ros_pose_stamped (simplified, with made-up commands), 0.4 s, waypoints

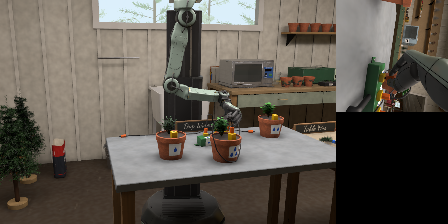R 287 237 87, 68 -48 -55, 62 78 8, 0, tips 17 43 147, 21 71 150, 8 54 76, -13 52 67. Base. Camera 1984 -127 543, -98 1 -21, 1 100 0
pose: {position: {x: 0.2873, y: 0.2371, z: 0.0873}, orientation: {x: 0.307, y: 0.824, z: -0.121, w: 0.460}}
gripper: {position: 0.0003}
thumb: {thumb_x: 0.0171, thumb_y: 0.0432, thumb_z: 0.1474}
index: {index_x: 0.0212, index_y: 0.0707, index_z: 0.1498}
middle: {middle_x: 0.0083, middle_y: 0.0544, middle_z: 0.0758}
ring: {ring_x: -0.0134, ring_y: 0.0520, ring_z: 0.0668}
base: {forward: 0.0000, left: 0.0000, turn_left: 0.000}

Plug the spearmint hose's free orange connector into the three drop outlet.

pose: {position: {x: 0.2867, y: 0.2372, z: 0.0945}, orientation: {x: 0.307, y: 0.829, z: -0.121, w: 0.451}}
gripper: {position: 0.0007}
thumb: {thumb_x: 0.0176, thumb_y: 0.0420, thumb_z: 0.1474}
index: {index_x: 0.0203, index_y: 0.0708, index_z: 0.1498}
middle: {middle_x: 0.0083, middle_y: 0.0544, middle_z: 0.0757}
base: {forward: -0.0001, left: 0.0000, turn_left: 0.000}
